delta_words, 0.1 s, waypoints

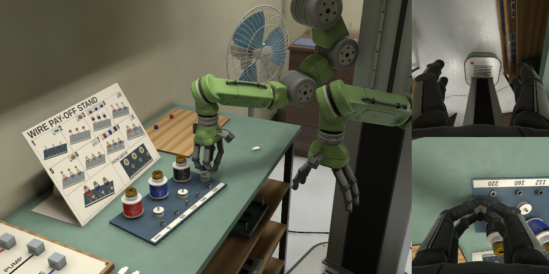R -8 684 1160, 0 100 0, -58 0 -81, 0, tips 18 -6 146, 18 7 146, -18 13 147, -18 -14 147. L 283 623 914, 0 100 0, -74 0 67, 126, tips 18 74 147, 18 -74 147, -18 -74 147, -18 74 147. Base. Camera 748, -1 45 89, 100 3 0

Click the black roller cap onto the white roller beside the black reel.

R left 1 down 5 away 1 tipright 1t500502499i500496499m500493497r500507497 L left 1 tipaway 0 B501500500
